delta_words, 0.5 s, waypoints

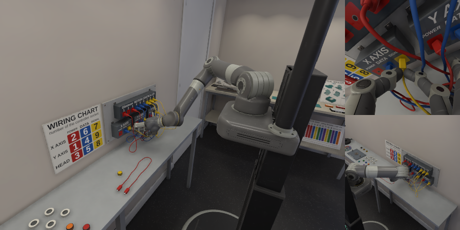R -206 572 1022, -89 41 20, 43 61 66, 0, tips 0 -11 175, 30 95 176, 0 12 178, -30 98 175. Base. Camera 1523, 2 41 91, 100 -6 0

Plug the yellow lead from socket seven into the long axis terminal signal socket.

R left 1 away 1 tipaway 0 open 21t500488501i500529481m500509501r500530478 B500500500
